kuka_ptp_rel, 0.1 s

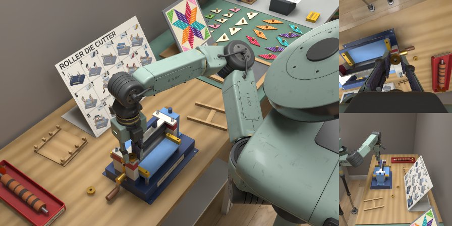R joints 56 113 -66 124 -58 95 91, 563 83 180, 0 0 -100, 29 96 0, 25. Torso joints 603. Base. Camera 58 607 1022, 42 -60 -68, -81 -58 1

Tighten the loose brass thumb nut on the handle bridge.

PTP_REL {A1 -0.06, A2 -0.30, A3 0.25, A4 0.00, A5 -0.20, A6 0.30, A7 13.02}
GRIP(21.8)
SET_torso({t1 -0.8})
